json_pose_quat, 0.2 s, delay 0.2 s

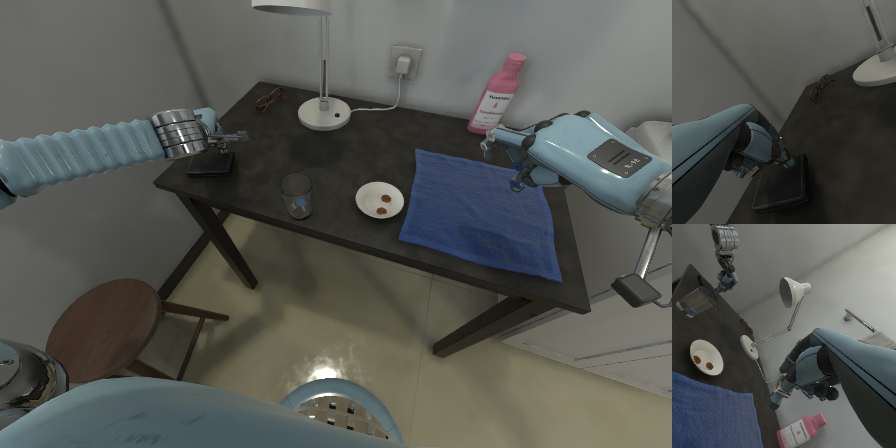R 498 -180 206, 50 2 -87, 59 72 35, 20, tips 17 58 127, 17 120 127, 6 69 82, -9 63 71, -21 61 63. L 615 398 66, 13 1 -99, -85 -51 -12, 0, tips 18 -81 126, 17 -102 128, 7 -72 78, -9 -65 57, -22 -63 51. Camera 155 15 478, 57 12 -82, 20 -98 0
{"right": {"position": [0.498, -0.180, 0.206], "rotation": [0.237, 0.357, 0.898, 0.103], "gripper": 0.020, "thumb": [0.017, 0.058, 0.127], "index": [0.017, 0.120, 0.127], "middle": [0.006, 0.069, 0.082], "ring": [-0.009, 0.063, 0.071], "little": [-0.021, 0.061, 0.063]}, "left": {"position": [0.615, 0.398, 0.066], "rotation": [0.039, -0.868, 0.492, -0.055], "gripper": 0.000, "thumb": [0.018, -0.081, 0.126], "index": [0.017, -0.102, 0.128], "middle": [0.007, -0.072, 0.078], "ring": [-0.009, -0.065, 0.057], "little": [-0.022, -0.063, 0.051]}}

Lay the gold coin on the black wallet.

{"right": {"gripper": 0.019, "thumb": [0.016, 0.057, 0.127], "index": [0.017, 0.120, 0.128], "middle": [0.007, 0.069, 0.082], "little": [-0.020, 0.061, 0.063]}, "left": {"position": [0.611, 0.447, 0.045], "rotation": [0.004, -0.892, 0.452, -0.007], "thumb": [0.019, -0.103, 0.115], "index": [0.022, -0.075, 0.117], "middle": [0.007, -0.072, 0.074], "ring": [-0.010, -0.065, 0.057], "little": [-0.021, -0.063, 0.051]}}
